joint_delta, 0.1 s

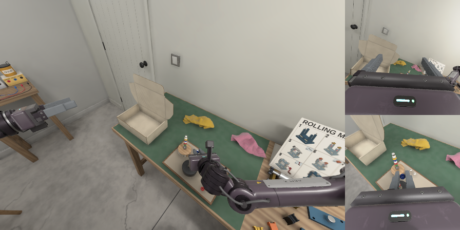R joints 58 55 -109 131 40 -70 -119, 461 -125 1002, 81 4 -58, 5 -100 0, 15. L joints -8 48 44 115 -64 25 -99, 490 329 1270, 69 -72 -7, -65 -66 37, 110. Torso joints 822. Base. Camera 137 -1 1538, 73 -2 -68, -3 -100 0

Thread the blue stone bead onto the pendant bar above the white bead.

R543446440488570469477498
